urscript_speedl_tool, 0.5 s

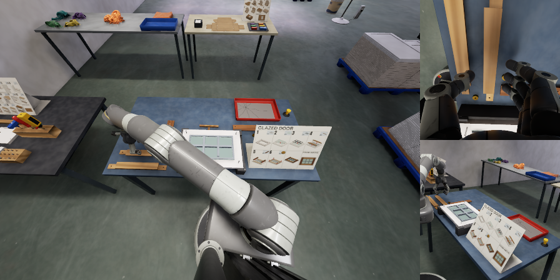R -438 767 452, 1 100 0, 3 0 100, 63, tips 0 -45 176, 30 41 178, 0 41 178, -30 41 178. Base. Head 11 57. Camera 1680, 0 84 54, 100 0 0

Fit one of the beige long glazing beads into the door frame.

speedl(in_tool([0.007, -0.001, 0.049, 0.00, 0.00, 0.00]), a=5)
rq_move(145)
set_thumb([0.000, -0.005, 0.001])
set_index([0.000, 0.004, 0.000])
set_middle([0.000, 0.005, 0.000])
set_ring([0.000, 0.006, 0.000])
set_base([0.000, 0.000, 0.000])
set_head([0.00, 0.00])
